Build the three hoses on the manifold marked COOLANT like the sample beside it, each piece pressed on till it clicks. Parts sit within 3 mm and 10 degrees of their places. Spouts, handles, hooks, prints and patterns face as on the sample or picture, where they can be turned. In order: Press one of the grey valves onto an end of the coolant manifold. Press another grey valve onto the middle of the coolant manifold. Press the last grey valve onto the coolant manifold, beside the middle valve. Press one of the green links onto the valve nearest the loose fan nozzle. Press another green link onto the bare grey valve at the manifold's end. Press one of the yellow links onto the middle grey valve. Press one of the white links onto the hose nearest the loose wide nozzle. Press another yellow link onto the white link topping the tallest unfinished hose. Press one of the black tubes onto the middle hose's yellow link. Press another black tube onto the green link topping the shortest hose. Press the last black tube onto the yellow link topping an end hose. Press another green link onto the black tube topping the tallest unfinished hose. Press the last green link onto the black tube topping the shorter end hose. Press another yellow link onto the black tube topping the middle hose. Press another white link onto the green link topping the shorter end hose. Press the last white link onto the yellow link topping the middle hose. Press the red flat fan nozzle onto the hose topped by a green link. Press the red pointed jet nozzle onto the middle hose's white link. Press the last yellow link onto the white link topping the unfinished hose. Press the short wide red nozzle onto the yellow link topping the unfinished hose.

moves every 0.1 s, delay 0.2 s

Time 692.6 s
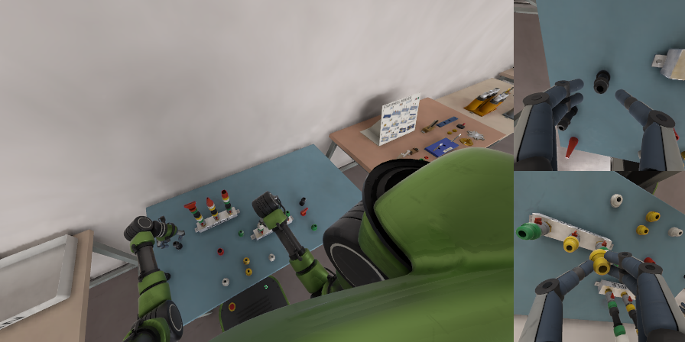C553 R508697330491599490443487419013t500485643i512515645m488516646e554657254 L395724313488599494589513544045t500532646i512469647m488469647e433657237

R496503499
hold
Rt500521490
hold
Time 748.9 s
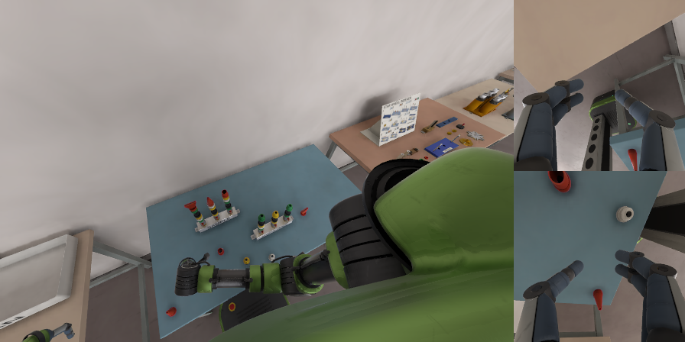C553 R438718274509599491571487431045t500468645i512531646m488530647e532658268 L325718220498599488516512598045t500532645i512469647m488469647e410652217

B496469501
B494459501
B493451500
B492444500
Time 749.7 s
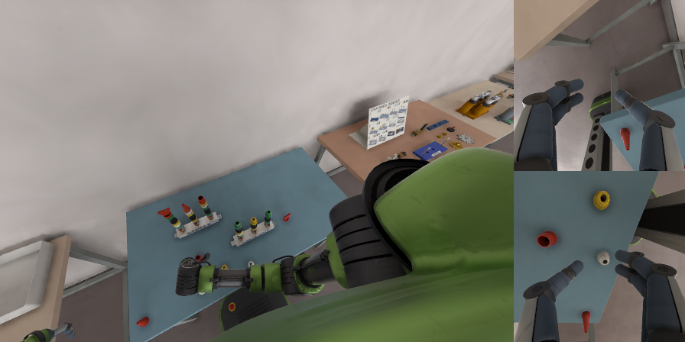C553 R438718274509599491571487431045t500468645i512531646m488530647e536658269 L326718220498599488516513598045t500532645i512469647m488469647e414652218

B491437501
B491441500
B492447500
B494454501
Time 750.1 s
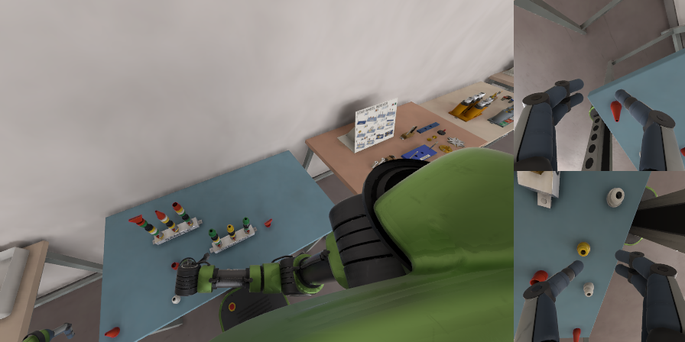C553 R438718274509599491571487431045t500468645i512531646m488530647e531658268 L325718220498599488515513598045t500532645i512469647m488469647e409652217

B495462501
B496471500
B497482500
B499492500
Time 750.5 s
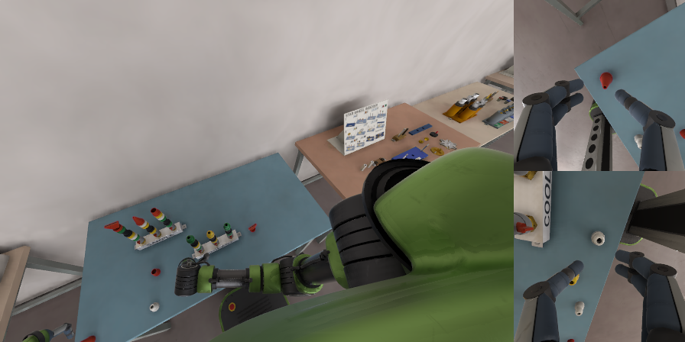C553 R437718274509599491571487431045t500468645i512531646m488530647e531658268 L324718220497599488515513598045t500532645i512469647m488469647e409652217

hold
hold
hold
hold
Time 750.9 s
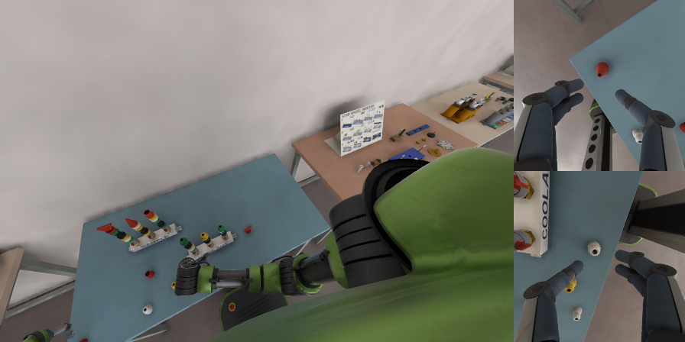C553 R438718274509599491571487431045t500468645i512531646m488530647e531658268 L325718220498599488515513598045t500532645i512469647m488469647e409652217

hold
hold
hold
hold
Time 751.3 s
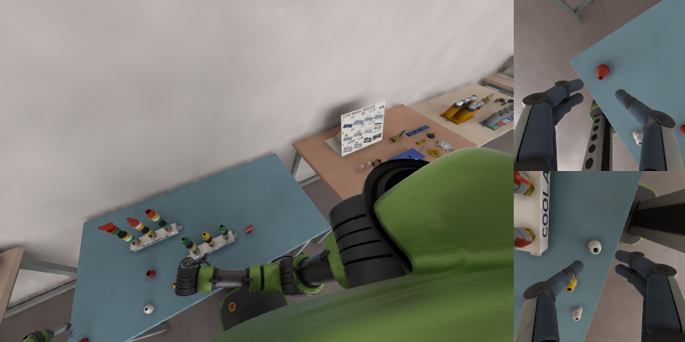C553 R438718274509599491571487431045t500468645i512531646m488530647e532658268 L326718220498599488515513598045t500532645i512469647m488469647e410652217

hold
R499509499500498500500 L511501504500501500500
R499520498500497500500 L523503510500503500500
R498529497500495500500 L538506518500505500500
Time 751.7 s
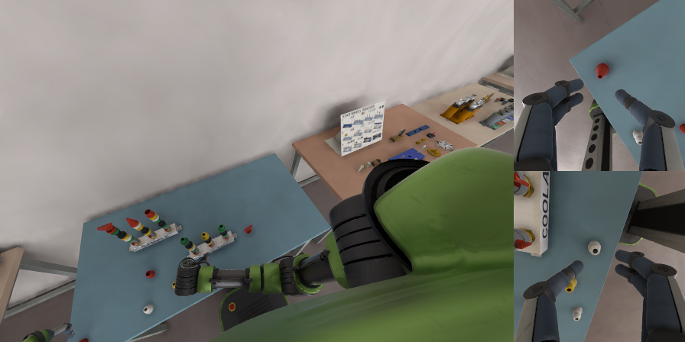C553 R438718274509599491571487431045t500468645i512531646m488530647e532658268 L325719220498599488516512598045t500532645i512469647m488469647e411652218

R497531497500494500500 L547507523500506500500
R496527497500495501500 L554509526500507500500
R497521497500496501500 L557510527500508500500
R499513498 L559511527500508500500
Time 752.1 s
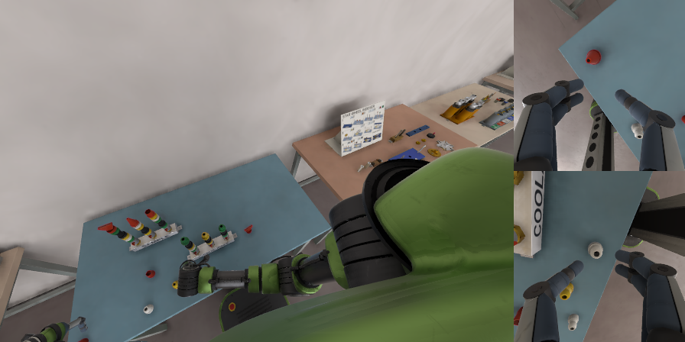C553 R437728273511599492575487435045t500468645i512531646m488530647e529658268 L338721226497599488521513597045t500532645i512469647m488469647e424657220

L560511528500508500500
L560511528500508500500
L559511528500508500500
L553512525500507500500
